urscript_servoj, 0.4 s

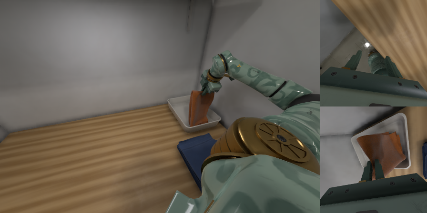R joints 111 121 -86 110 -138 99 -90, 284 -679 1006, 30 -35 -89, -67 59 -46, 9. L joints 119 57 -111 124 118 -92 92, 439 243 939, 9 -1 -100, -2 -100 1, 67. Torso joints 266. Base. Head -54 36. Camera 147 -72 1317, 47 -66 -58, -81 -58 0
servoj([1.9402, 2.1137, -1.5030, 1.9284, -2.4057, 1.7221, -1.5654]) # right
rq_move(233) # right
servoj([2.0703, 1.0018, -1.9331, 2.1639, 2.0595, -1.6104, 1.6044]) # left
rq_move(100) # left
set_torso([0.266])
set_base([0.000, 0.000, 0.0000])
set_head([-0.9494, 0.6203])

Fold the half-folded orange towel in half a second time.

servoj([1.9554, 2.0710, -1.5621, 1.8647, -2.3772, 1.6469, -1.5690]) # right
rq_move(241) # right
set_base([0.000, 0.000, -0.0004])
